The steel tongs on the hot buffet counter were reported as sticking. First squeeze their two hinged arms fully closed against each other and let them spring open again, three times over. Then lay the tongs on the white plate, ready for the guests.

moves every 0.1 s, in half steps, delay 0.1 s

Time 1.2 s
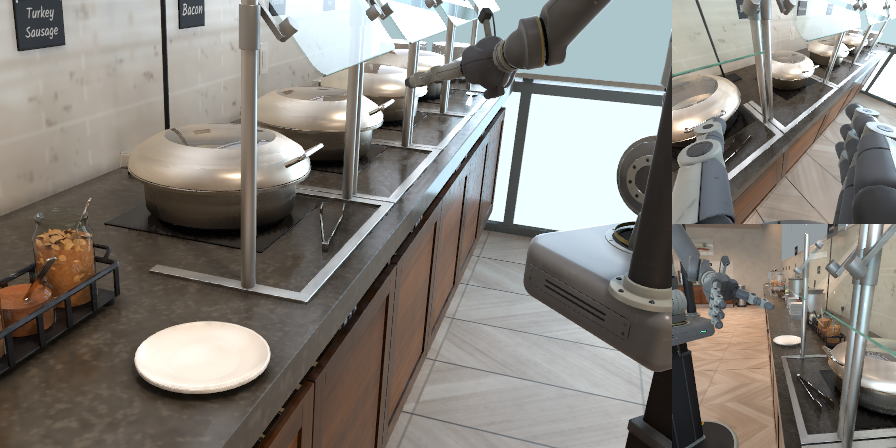C520 R566555623463539584591500540152t500408676i530590678m500590678r470590678e625467494

hold
Ri500503499r500503499
Ri500513494r500513494
Ri500520490r500520490
Ri500528482r500528482
Ri500522485r500522485
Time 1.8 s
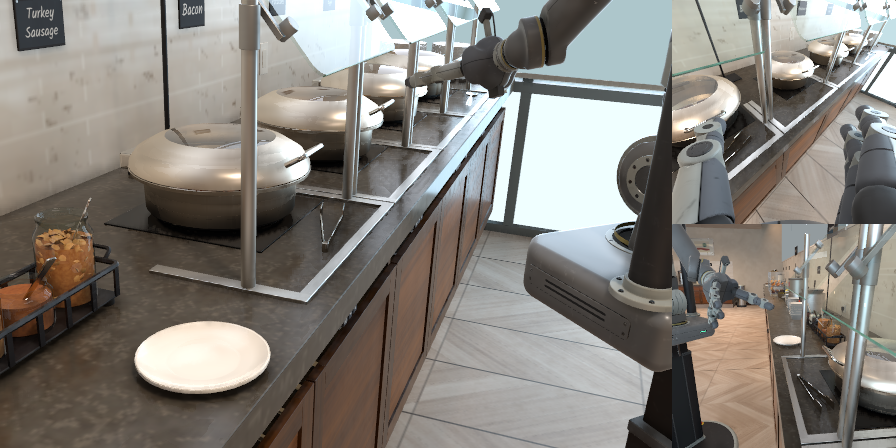C520 R566555623463539584592500540152t500407676i530613666m500590678r470613666e625467494

Ri500515489r500515489
R500500500i500508494r500508494
hold
Rt500501500m500499500
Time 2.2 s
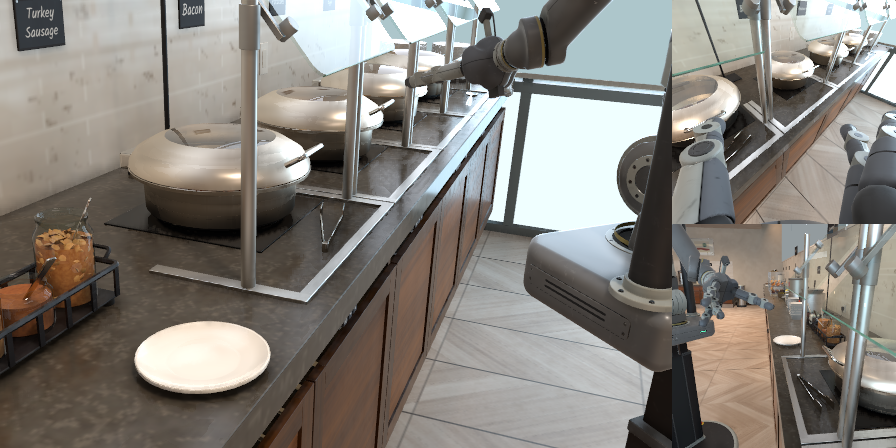C520 R566555623463539584591500540152t500407676i530624658m500590678r470624658e625467494

R492512507497500501500t500509500m500491500
R482532518489502504500t500512500m500488500
R469552527484502506500t500511500m500489500
R459568529480504504500t500509499m500490499
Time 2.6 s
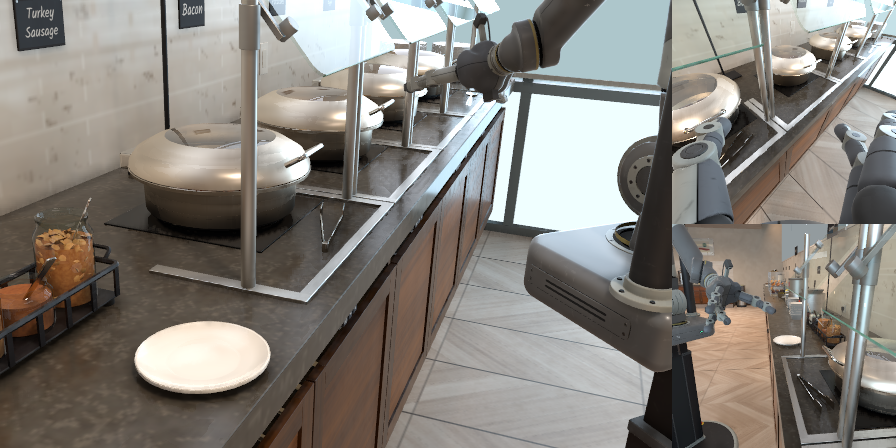C520 R561564628463545581592506539135t500419676i530623658m500577679r470623658e619468501

R453578524479506503500t500508499m500489499
R451582518479508501500t500507500m500489500
R450584511480510499500t500507500m500488500
R446584505481512497500t500507500m500488500
